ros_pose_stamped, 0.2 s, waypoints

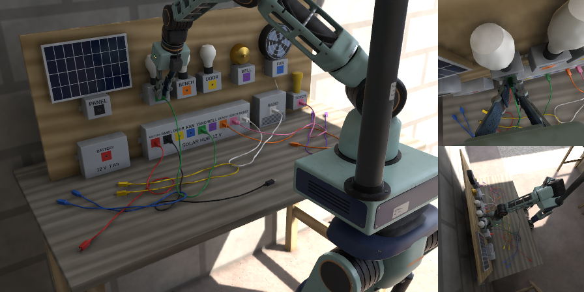R 666 197 236, 48 0 -88, -2 -100 -1, 11. Base. Camera -566 803 684, 75 -50 -43, -56 -83 -3
pose: {position: {x: 0.6658, y: 0.1971, z: 0.2363}, orientation: {x: -0.969, y: 0.012, z: -0.246, w: 0.002}}
gripper: {position: 0.0108}
base: {forward: 0.0000, left: 0.0000, turn_left: 0.000}

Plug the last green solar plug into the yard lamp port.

pose: {position: {x: 0.6764, y: 0.1976, z: 0.2360}, orientation: {x: -0.966, y: 0.015, z: -0.259, w: 0.000}}
gripper: {position: 0.0000}
base: {forward: 0.0007, left: 0.0001, turn_left: 0.000}
